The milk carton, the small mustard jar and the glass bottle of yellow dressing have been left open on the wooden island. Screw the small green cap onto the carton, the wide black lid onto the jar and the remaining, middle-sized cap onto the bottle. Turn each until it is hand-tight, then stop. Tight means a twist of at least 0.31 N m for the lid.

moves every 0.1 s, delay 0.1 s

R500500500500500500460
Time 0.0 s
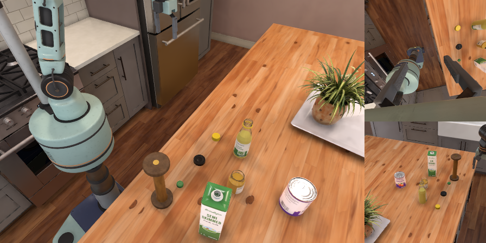C544 R483599478500600500577500436080e389544468

R501501494500500500460
R503503485500501500460
R507507468500503499460
R512510450499505499481
R516514435498510497500
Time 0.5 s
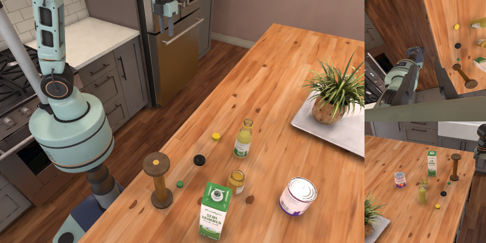C544 R484600473500600500576500434032e390544467

R519515425497516496500
R520517420497522495500
R521516418497526493500
R521516417497529492500
R521516416497530491500
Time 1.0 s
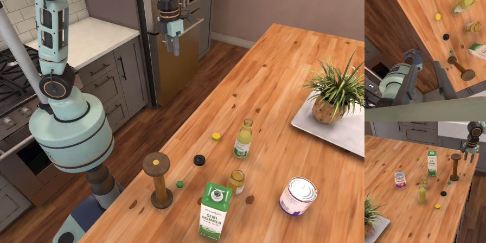C544 R493607440507600495554493416032e396546462

R521516417497531491500
R521516417497531490500
R522516417498530490500
R522516416499530489500
R522516416499530489500
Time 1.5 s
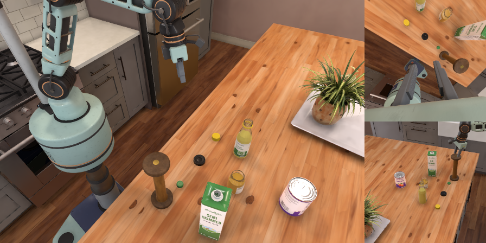C544 R501614408516598488514486402032e407550456

R522517416500530488500
R521516417500530488500
R521516417501530487500
R521516417501529487500
R522516417502529486500
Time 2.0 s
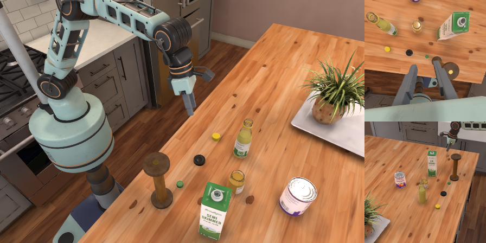C544 R509620375524595480471488405032e420560445

R522516417503527487500
R522517417503525487500
R521520421503520489500
R521525427502515491500
R518527443501510494500
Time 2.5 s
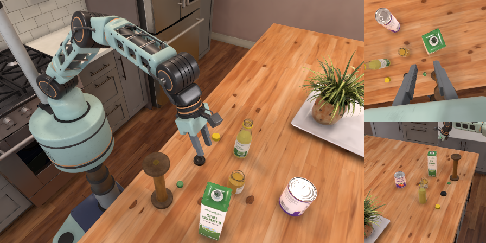C544 R517626346531592475443497418032e430573430

R514527461
R510521479
R505512492500501499500
hold
hold
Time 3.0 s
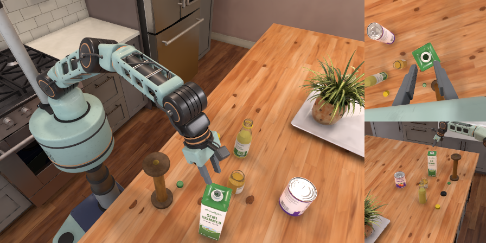C544 R521635334533591474438500422032e435587416

R500501500
R498500497
R499500498
R501500502
R502500503
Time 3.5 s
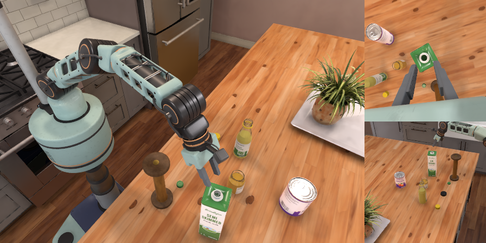C544 R521635333533591474437500422032e435588415

R501500502
hold
R499499500
R499501499
R500507498
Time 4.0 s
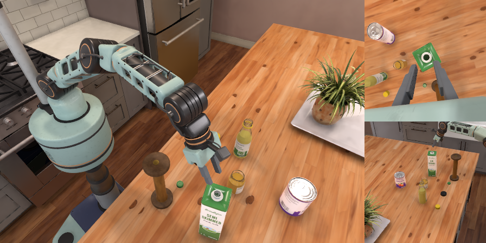C544 R522635334533591474438500422032e435588416

R501516497
R506529497
R509538496
R510540494
R509536492
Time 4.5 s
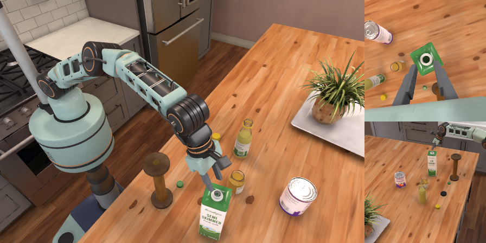C544 R524646332533591474438500422032e437592415

R508528493
R506519495
R503511497
hold
hold
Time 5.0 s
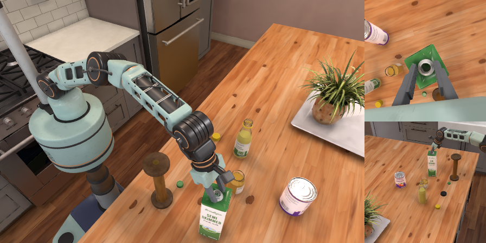C544 R526654330533591474438500422032e439597413

R500500500500500500468
R500499500
hold
hold
hold
hold
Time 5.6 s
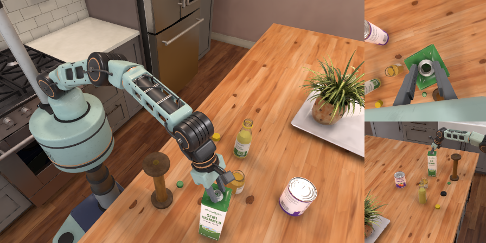C544 R526654330533591474438500422023e439597413

hold
hold
hold
hold
hold
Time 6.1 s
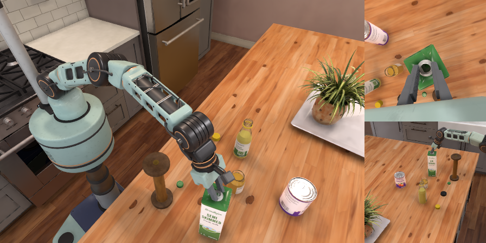C544 R526654330533591474438500422022e440597413

hold
hold
hold
hold
hold
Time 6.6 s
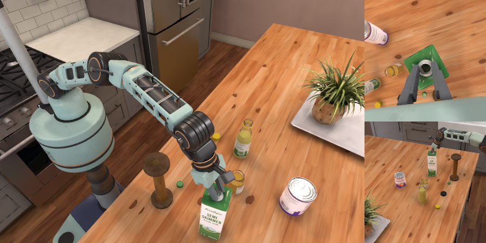C544 R527654331532591473438499422022e440597413

hold
R499499499
R499499499
R497495499
R494489499
